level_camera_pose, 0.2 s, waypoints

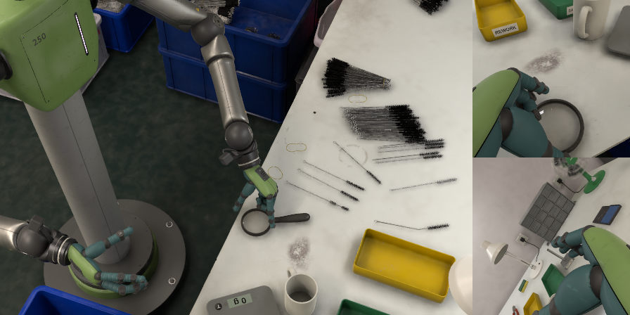R -257 1193 655, 96 0 29, 29 8 -95, 96, tips 15 -12 123, 21 106 124, 4 106 125, -13 107 122, -28 104 102. L -4 1493 935, -24 86 -45, -87 0 49, 68, tips 15 10 124, 16 -102 125, 6 -43 74, -10 -40 66, -22 -39 60. Camera 2227, -3 80 60, 100 4 0
R436798414596500529529508405096t500500500i500500500m500500500r500500500l500500500 L499873484476586455413500549068t500500500i500500500m500500500r500500500l500500500

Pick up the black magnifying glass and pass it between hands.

L499874483476586455413501549068i500498500
